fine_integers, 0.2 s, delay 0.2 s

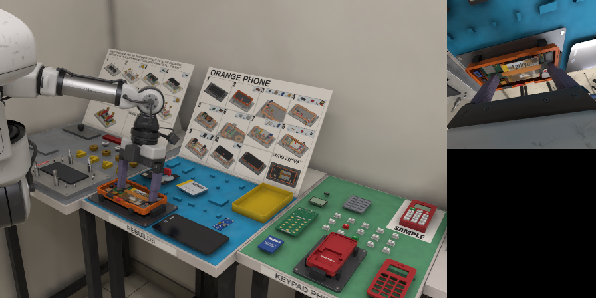R 611 73 44, -26 -1 -97, 0 -100 1, 101. Base. Camera -25 -634 550, 75 53 -39, 59 -81 3
61102,7273,4353,31076,-90,-4073,10140,0,0,0

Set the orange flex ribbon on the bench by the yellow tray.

61065,7216,4062,31077,-94,-4061,8439,-4,1,0
